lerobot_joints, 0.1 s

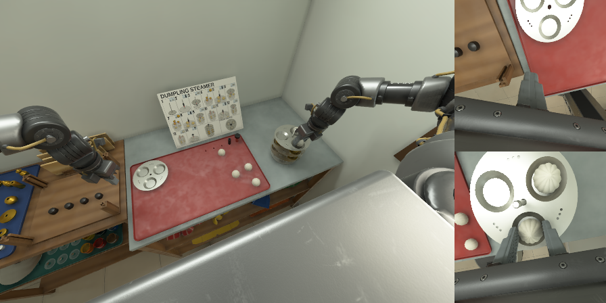R joints 94 76 -117 108 -58 -12 -61, 435 -514 170, 20 0 -98, 0 -100 0, 39. L joints 95 34 -115 99 -67 1 -55, 521 267 187, 0 0 -100, -50 -87 0, 0. Torso joints 860. Base. Head -22 54. Camera 118 -28 746, 54 -22 -81, -37 -93 0
{"right_j1.pos": 94.3, "right_j2.pos": 76.0, "right_j3.pos": -117.0, "right_j4.pos": 108.4, "right_j5.pos": -57.7, "right_j6.pos": -11.8, "right_j7.pos": -60.6, "right_grip.pos": 36, "left_j1.pos": 95.3, "left_j2.pos": 33.8, "left_j3.pos": -115.3, "left_j4.pos": 99.4, "left_j5.pos": -67.1, "left_j6.pos": 1.0, "left_j7.pos": -55.2, "left_grip.pos": 0, "t1.pos": 860.1, "forward.pos": 0.0, "left.pos": 0.0, "turn_left.pos": 0.0, "pan.pos": -21.9, "tilt.pos": 54.3}

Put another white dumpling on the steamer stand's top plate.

{"right_j1.pos": 93.1, "right_j2.pos": 75.9, "right_j3.pos": -117.2, "right_j4.pos": 108.2, "right_j5.pos": -56.2, "right_j6.pos": -12.5, "right_j7.pos": -60.9, "right_grip.pos": 31, "left_j1.pos": 95.3, "left_j2.pos": 33.8, "left_j3.pos": -115.3, "left_j4.pos": 99.6, "left_j5.pos": -67.1, "left_j6.pos": 1.0, "left_j7.pos": -55.1, "left_grip.pos": 0, "t1.pos": 860.1, "forward.pos": -0.2, "left.pos": -0.1, "turn_left.pos": 0.0, "pan.pos": -22.0, "tilt.pos": 54.3}
